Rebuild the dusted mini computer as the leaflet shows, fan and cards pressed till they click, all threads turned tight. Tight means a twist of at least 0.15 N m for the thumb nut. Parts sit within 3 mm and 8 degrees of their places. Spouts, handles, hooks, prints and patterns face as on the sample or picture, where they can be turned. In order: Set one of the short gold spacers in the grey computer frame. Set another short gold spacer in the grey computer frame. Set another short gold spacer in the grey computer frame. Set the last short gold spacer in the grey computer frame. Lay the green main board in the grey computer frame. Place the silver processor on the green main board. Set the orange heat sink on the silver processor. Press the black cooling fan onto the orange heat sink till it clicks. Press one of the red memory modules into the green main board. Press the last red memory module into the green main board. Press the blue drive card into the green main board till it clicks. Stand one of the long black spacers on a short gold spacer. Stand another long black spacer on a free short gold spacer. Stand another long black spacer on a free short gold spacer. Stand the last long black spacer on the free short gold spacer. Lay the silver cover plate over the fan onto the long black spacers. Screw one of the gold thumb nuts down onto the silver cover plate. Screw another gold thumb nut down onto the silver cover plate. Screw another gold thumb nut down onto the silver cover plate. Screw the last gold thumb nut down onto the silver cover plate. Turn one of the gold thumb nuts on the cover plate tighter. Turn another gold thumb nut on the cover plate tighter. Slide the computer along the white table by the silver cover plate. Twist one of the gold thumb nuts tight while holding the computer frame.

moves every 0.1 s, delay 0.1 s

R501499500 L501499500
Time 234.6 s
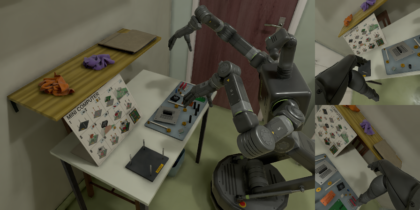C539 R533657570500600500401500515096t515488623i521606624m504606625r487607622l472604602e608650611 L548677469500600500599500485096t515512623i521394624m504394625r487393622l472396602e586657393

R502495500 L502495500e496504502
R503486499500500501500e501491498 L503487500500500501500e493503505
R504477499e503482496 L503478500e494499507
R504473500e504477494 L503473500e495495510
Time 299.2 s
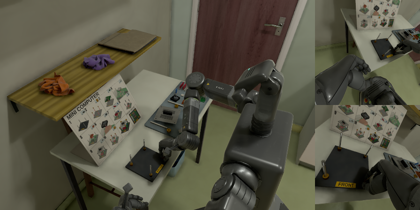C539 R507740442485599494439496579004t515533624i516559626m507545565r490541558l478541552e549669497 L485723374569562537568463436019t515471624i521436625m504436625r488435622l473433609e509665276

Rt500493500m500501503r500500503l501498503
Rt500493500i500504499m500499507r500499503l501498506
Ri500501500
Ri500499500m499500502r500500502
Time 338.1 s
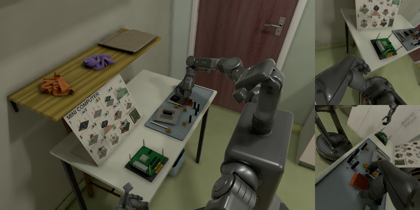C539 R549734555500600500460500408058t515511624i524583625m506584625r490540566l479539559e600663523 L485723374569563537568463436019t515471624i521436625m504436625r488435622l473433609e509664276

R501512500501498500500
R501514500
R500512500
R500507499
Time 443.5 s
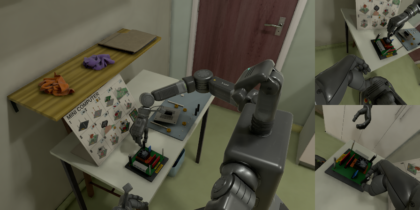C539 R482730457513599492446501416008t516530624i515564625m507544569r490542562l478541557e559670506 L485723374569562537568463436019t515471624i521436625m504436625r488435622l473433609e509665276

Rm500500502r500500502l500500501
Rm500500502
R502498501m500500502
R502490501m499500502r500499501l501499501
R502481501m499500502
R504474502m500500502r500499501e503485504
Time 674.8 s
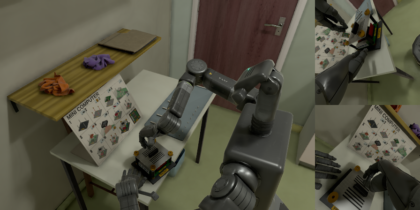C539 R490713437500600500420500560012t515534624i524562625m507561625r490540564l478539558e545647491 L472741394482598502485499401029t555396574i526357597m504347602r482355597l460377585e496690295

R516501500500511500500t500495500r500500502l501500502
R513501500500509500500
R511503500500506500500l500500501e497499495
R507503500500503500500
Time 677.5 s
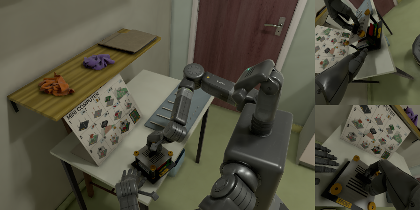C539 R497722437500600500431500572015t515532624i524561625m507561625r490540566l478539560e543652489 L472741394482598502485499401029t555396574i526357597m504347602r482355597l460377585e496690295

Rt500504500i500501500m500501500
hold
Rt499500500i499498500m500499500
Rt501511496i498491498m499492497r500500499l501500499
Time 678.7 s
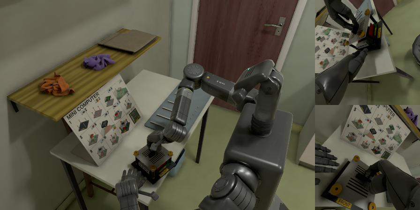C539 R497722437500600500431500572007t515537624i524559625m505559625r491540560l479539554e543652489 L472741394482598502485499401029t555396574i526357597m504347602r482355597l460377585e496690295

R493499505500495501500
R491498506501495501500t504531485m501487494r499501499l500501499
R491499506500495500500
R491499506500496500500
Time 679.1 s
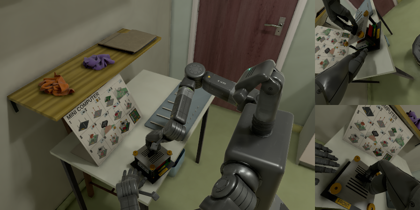C539 R495722438500600500426500567007t515535624i523558625m505557624r490540558l479539553e544652491 L473741394482598502485499401029t555396574i526357597m504347602r482355597l460377585e496690295

R492498506500496501500r500501499l500501499
R492499506500495501500
R493499506500495501500
R494499505500496501500t503532485r500502499l500501499
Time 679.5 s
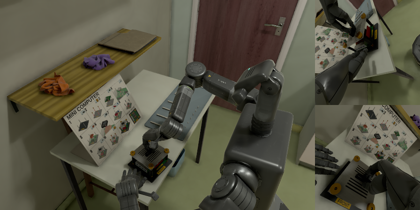C539 R492722440500600500421500561007t516536624i523558625m507557625r490541557l478541551e545652493 L472741394482598502485499401029t555396574i526357597m504347602r482355597l460377585e496690295

R496499504
hold
hold
hold
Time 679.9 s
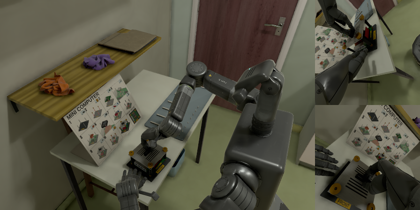C539 R491722440500600500419500559007t515535624i523557625m507557625r490543556l478542551e546652494 L472741394482598502485499401029t555396574i526357597m504347602r482355597l460377585e496690295

R500499501t501517494i499492497m499494497
R502499500t500499500i500499500m500499500
Ri500501500m500501500e499496498
Rt500498500i500501500m500501500
Rt500499500i500502500m500502500
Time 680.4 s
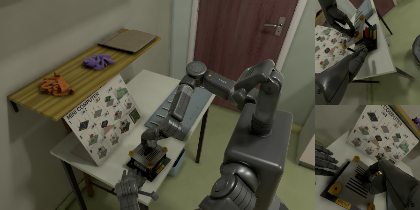C539 R491722440500600500419500559011t516533624i524559626m506559625r490543556l478542551e546651493 L472741394483598502485499401029t555396574i526357597m504347602r482355597l460377585e496690295

Rt500498500i500503500m500503500
Rt500494500i500507500m500507500r500500503l500499503
Rr500499504
Ri500503500m500504500r500498507l501498506
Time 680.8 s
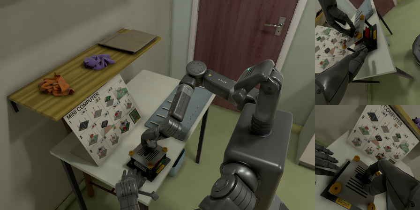C539 R491722440500600500419500559020t515529624i524564625m506564625r490542558l478541552e546651493 L472741394482598502485499401029t555396574i526357597m504347602r482355597l460377585e496690295

R501495500i500502500m500502500l500499503 L500500502500501500500
R501487500r500501503 L499504507500505500500
R500480501500497500500r500500502l500500502 L499508511500507500500
R498477500500489500500r500500502 L500511511500505499500
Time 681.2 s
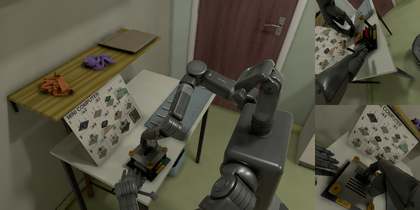C539 R491719440499600500419500559025t515527624i524567626m506567625r490541563l478540556e546650494 L472742395483598503482499402029t555396574i526357597m504347602r482355597l460377585e495691297

R495479499500481500500t500497500i500502500m500502500r500499502 L501512509
R493486498500476500500l501500502 L502510506500501500500
R492492498500474500500t500498500e512495511 L502507503
R492495498500473500500 L502506501
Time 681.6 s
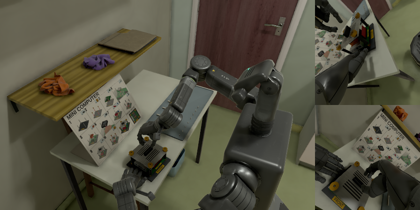C539 R488711439500600500406500533030t515524624i524569626m506569625r490541566l479540559e552645499 L472747399484599504477500403030t555396574i526357597m504346602r482355597l460377585e494695301

R492497498500472500500 L502508500i500499499
R491499499500472500500 L501510500i501500500
R491500499500473500500 L501511500i501502501m502503503
R491500499499473500500e505503505 L501512500m502504505
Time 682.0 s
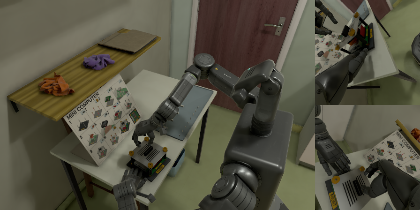C539 R484711438500600501400500497030t515524624i524569626m506569625r490540566l479540559e555646502 L472749399484598506477502403033t555396574i526354594m503344598r482355597l460377585e495695300

R491500499499472500500e503502503 L501512500i502504504
R491501499500472501500e500505501 Li502502503m503504506
R491501499500472501500 Li502504505m503506507
R490501499500472500500 Lm503509510
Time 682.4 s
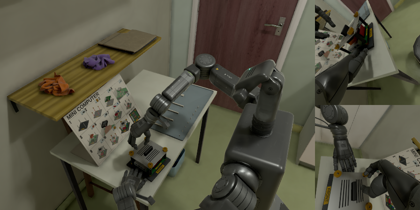C539 R480711437500600500412500453030t515524624i524569626m506569625r490540566l479540559e556649503 L471750399484598509477505403035t555396574i526352590m503341595r482355597l460377585e495696300

R490501499500472500500 Li502505507m503510512
R491501499500472500500 Li501506507m503510512
R491502499500472501500 Li501506508m503511513
R491503499500472501500 Li501506508m502510511
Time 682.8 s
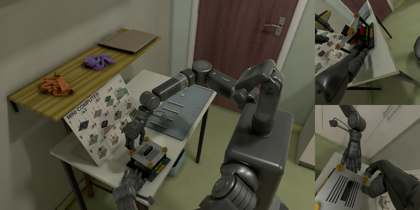C539 R475712436500600500438500422030t515524624i524569626m506569625r490540566l479540559e551658500 L471750400484598510477506403033t555396574i527353592m504343597r482355597l460377585e495696300

R491505498500472500500 Li501506508m502511512
R491507498500472500500e480513476 L502509498i501508510
R492511499500475500500 Li501509510
R494516500500482501500 Lm503511512
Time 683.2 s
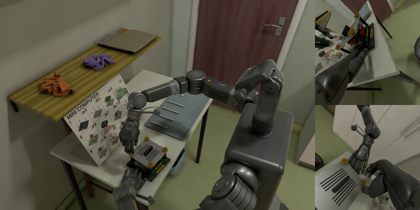C539 R471715435500600500474500403030t515524624i524569626m506569625r490540566l479540559e543665491 L471750400484598510477506403033t555396574i527354594m504344598r482355597l460377585e496696300

R496518500500489501500 Lm503511512
R499514501500495500500 Li501510511m503512513
R500507501 Li501511511m503512513
R500503501 Li501511511m503513514
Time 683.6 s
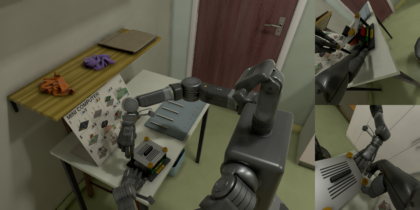C539 R470721435500600500488500401030t515524624i524569626m506569625r490540566l479540559e541669487 L472750400484598510477507403032t555396574i527355594m504344599r482355597l460377585e496696300

Li500511511m503514514
hold
Li500510511
Li500510511
hold
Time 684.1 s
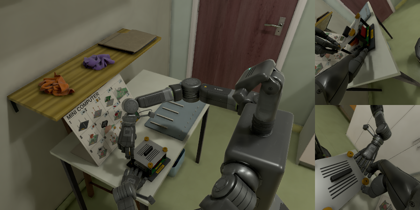C539 R470722435500600500488500401030t515524624i524569626m506569625r490540566l479540559e541669486 L472749400484598511477507403030t555396574i527356597m504346601r482355597l460377585e496696300

R499500501 Li500510510m503514513
Li501509509
hold
Li500510509
hold
Rt500501500i500498500m500498500 Li500510510
Rt500505500i500494500m500495500 Li500510510
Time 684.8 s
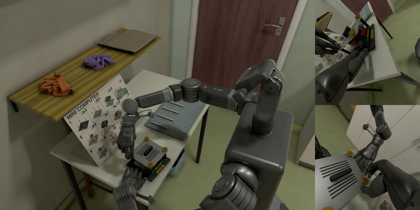C539 R470722435500600500488500401030t515524624i524569626m506569625r490540566l479540559e541669486 L472749401484598511477507403030t555396574i527357596m504346601r482355597l460377585e496696300

R500500502m500495500 Lm503514513
Rt500504500i500494500m500495500
R500500501500501501500t500499500i500494500m500495500
Ri500494500m500495500
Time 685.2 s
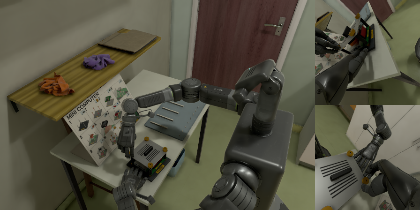C539 R470722435500600500488500401020t515528624i524563626m506563626r490540566l479540559e541670487 L472749401484598511477507403030t555396574i527357597m504346601r482355597l460377585e496696300

R501500501500502500500i500499500m500494500 Lm503514514
R501500502500509500500t500510498i499495498m500496498
R500500502500517500500t502523493i498489496m499491495r500500497l500500498
R500500502500526500500t504534487i497484493m499485491e513490519
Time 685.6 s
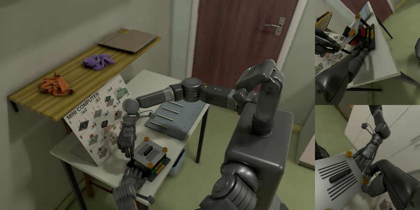C539 R470722435499600500482500402018t515527624i524560626m507560626r490540566l479540559e542669488 L472749400484598511477507403030t555396574i527356596m504346601r482355597l460377585e496696300

R500499502500533500500t504530488r500500497l501500497 Li500510511m503514513
R500499501500532500500t505530488i497485494m499483492r500500497
R499499501499527500500t507531487i497485494m498481490l501500498 Lm503514513
R499499502499516500500t509531487i497487495m497480490r500500497l500500498 Li500511511
